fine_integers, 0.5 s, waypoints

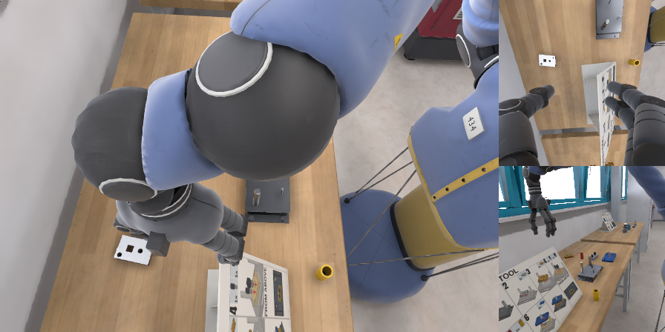R 785 183 346, -1 0 -100, -96 27 1, 93, tips 0 -61 178, 15 54 178, -15 54 178. Base. Camera 728 304 801, -8 -45 -89, -99 11 4
78502,18282,34560,18988,-24923,-71,9310,0,-6122,17754,1517,5438,17804,-1517,5438,17804,0,0,0

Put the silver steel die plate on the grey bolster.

88019,13943,28625,25665,-18098,26,9244,0,-5844,17652,1517,5663,17807,-1517,5664,17807,-20,24,0
